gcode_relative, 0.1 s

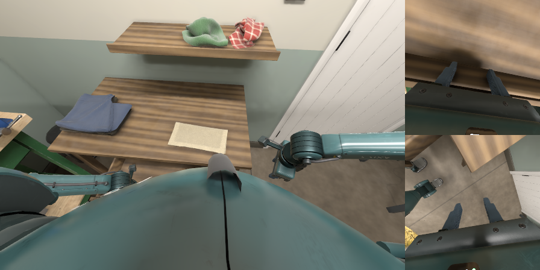R 346 -230 880, 16 -6 -98, 94 -31 17, 50. L 234 283 700, 2 -1 -100, 0 -100 1, 70. Base. Head 6 54. Camera 103 7 1390, 58 6 -81, 10 -100 0

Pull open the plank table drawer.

T2 G91 G1 X19.0 Y-0.1 Z0.0 A-0.1 B-1.3 C-0.2 S69.6
